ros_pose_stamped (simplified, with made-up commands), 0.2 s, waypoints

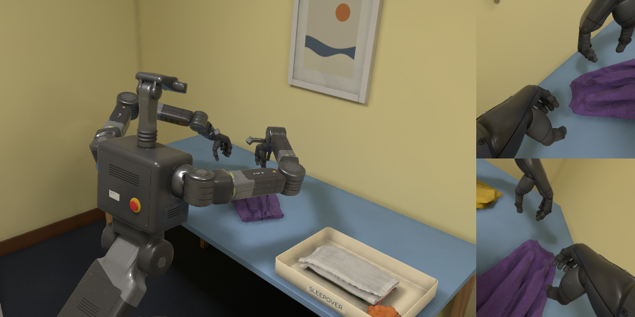R 629 -69 912, 6 7 -100, 62 78 9, 41, tips 15 19 124, 21 75 125, 4 75 125, -13 76 121, -28 77 109. L 600 122 912, 8 -2 -100, -97 22 -8, 42, tips 15 -19 124, 21 -75 125, 4 -76 125, -13 -76 122, -28 -78 109. Base. Camera -895 -1039 1721, 75 53 -40, 59 -80 3
right_pose: {position: {x: 0.6288, y: -0.0690, z: 0.9118}, orientation: {x: 0.332, y: 0.942, z: 0.041, w: 0.015}}
right_gripper: {position: 0.0407}
right_thumb: {thumb_x: 0.0150, thumb_y: 0.0191, thumb_z: 0.1238}
right_index: {index_x: 0.0209, index_y: 0.0746, index_z: 0.1250}
right_middle: {middle_x: 0.0040, middle_y: 0.0751, middle_z: 0.1253}
right_ring: {ring_x: -0.0126, ring_y: 0.0759, ring_z: 0.1215}
right_little: {little_x: -0.0275, little_y: 0.0774, little_z: 0.1094}
left_pose: {position: {x: 0.5995, y: 0.1218, z: 0.9125}, orientation: {x: -0.623, y: 0.781, z: -0.032, w: 0.027}}
left_gripper: {position: 0.0418}
left_thumb: {thumb_x: 0.0150, thumb_y: -0.0186, thumb_z: 0.1243}
left_index: {index_x: 0.0207, index_y: -0.0753, index_z: 0.1255}
left_middle: {middle_x: 0.0043, middle_y: -0.0755, middle_z: 0.1253}
left_ring: {ring_x: -0.0125, ring_y: -0.0759, ring_z: 0.1219}
left_little: {little_x: -0.0277, little_y: -0.0776, little_z: 0.1094}
base: {forward: 0.0000, left: 0.0000, turn_left: 0.000}

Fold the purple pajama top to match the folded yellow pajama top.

right_pose: {position: {x: 0.6289, y: -0.0687, z: 0.9116}, orientation: {x: 0.332, y: 0.942, z: 0.041, w: 0.015}}
right_gripper: {position: 0.0402}
right_thumb: {thumb_x: 0.0151, thumb_y: 0.0190, thumb_z: 0.1238}
right_index: {index_x: 0.0208, index_y: 0.0747, index_z: 0.1250}
right_middle: {middle_x: 0.0041, middle_y: 0.0752, middle_z: 0.1252}
right_ring: {ring_x: -0.0126, ring_y: 0.0759, ring_z: 0.1214}
right_little: {little_x: -0.0275, little_y: 0.0776, little_z: 0.1093}
left_pose: {position: {x: 0.5998, y: 0.1230, z: 0.9120}, orientation: {x: -0.623, y: 0.781, z: -0.032, w: 0.026}}
left_gripper: {position: 0.0423}
left_thumb: {thumb_x: 0.0152, thumb_y: -0.0181, thumb_z: 0.1242}
left_index: {index_x: 0.0206, index_y: -0.0754, index_z: 0.1254}
left_middle: {middle_x: 0.0044, middle_y: -0.0756, middle_z: 0.1253}
left_ring: {ring_x: -0.0125, ring_y: -0.0760, ring_z: 0.1219}
left_little: {little_x: -0.0277, little_y: -0.0778, little_z: 0.1094}
base: {forward: 0.0083, left: -0.1011, turn_left: 0.229}
